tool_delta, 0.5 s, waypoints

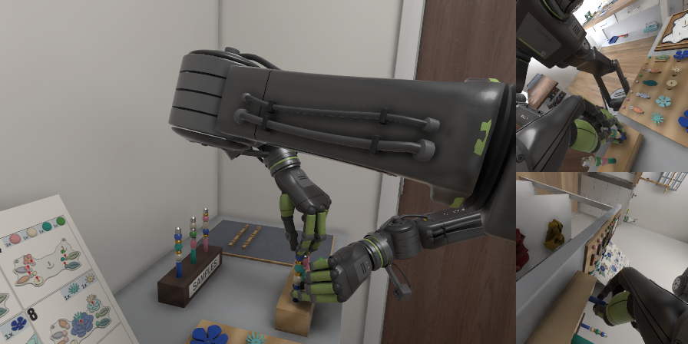R 86 334 526, -89 37 27, -30 -1 -96, 0, tips 16 36 124, 16 57 125, 7 45 63, -10 43 56, -22 42 51. L 81 249 529, 0 100 0, -67 0 75, 2, tips 16 -38 124, 24 -56 125, 6 -55 125, -10 -43 56, -22 -42 51. Base. Camera 404, 1 21 98, 100 -3 0

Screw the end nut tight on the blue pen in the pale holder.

R500501499500500500500t502515495i503486495m500499501r500499500l501500501 L499499499501501559498t498490497i499505498m500505498r500500500l500500500 B500500500
